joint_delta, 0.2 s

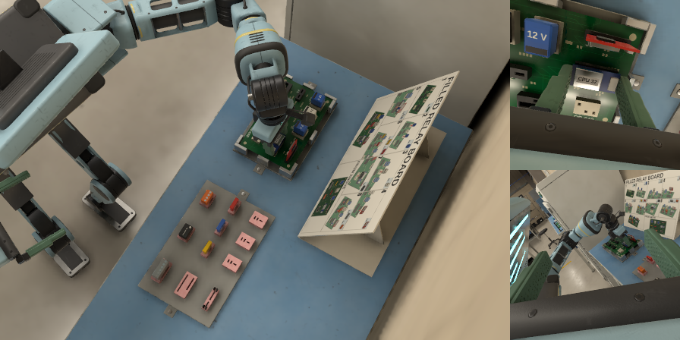R joints 105 31 -8 118 -76 75 24, 416 -125 402, 20 98 -7, 93 -21 -30, 110. L joints 122 63 -76 100 -93 99 49, 535 383 54, 12 2 -99, 22 -98 0, 53. Torso joints 311. Base. Camera 989 -194 1591, -26 29 -92, 74 68 0

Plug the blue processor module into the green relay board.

R500499498498499500499500 L488501496500495489499491 B500500500
